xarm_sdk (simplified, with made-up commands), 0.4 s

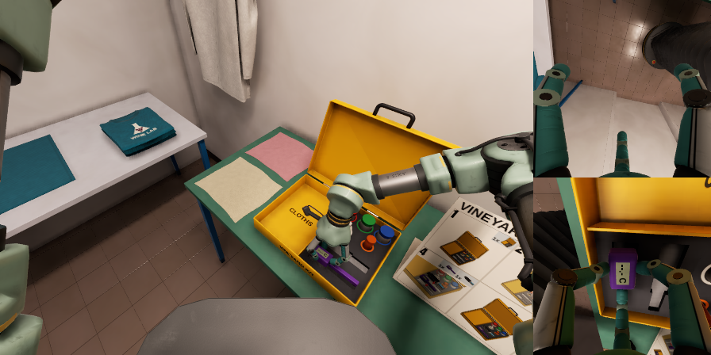R 394 -171 77, -17 7 -98, 27 -95 -12, 40, tips 0 -27 146, 25 15 146, -24 14 146. L 326 453 598, 0 0 -100, 0 -100 0, 142, tips 0 82 147, 71 -41 147, -71 -41 147. Base. Head 0 46. Camera 107 0 706, 69 0 -72, 0 -100 0
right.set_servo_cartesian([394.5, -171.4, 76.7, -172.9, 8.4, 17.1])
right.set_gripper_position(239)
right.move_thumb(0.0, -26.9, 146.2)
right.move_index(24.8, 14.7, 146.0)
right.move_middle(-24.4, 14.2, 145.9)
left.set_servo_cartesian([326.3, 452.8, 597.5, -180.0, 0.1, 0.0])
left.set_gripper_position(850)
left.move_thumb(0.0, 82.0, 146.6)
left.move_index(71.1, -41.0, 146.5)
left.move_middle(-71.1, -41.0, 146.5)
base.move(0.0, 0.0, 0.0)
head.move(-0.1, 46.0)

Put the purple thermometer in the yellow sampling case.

right.set_servo_cartesian([395.4, -170.9, 68.0, -173.5, 8.3, 17.1])
right.set_gripper_position(150)
right.move_thumb(0.0, -11.3, 140.1)
right.move_index(6.8, 2.7, 138.0)
right.move_middle(-6.6, 3.8, 137.8)
left.set_servo_cartesian([326.1, 452.7, 597.6, -180.0, 0.0, 0.0])
base.move(0.0, 0.1, 0.0)
head.move(0.0, 45.9)
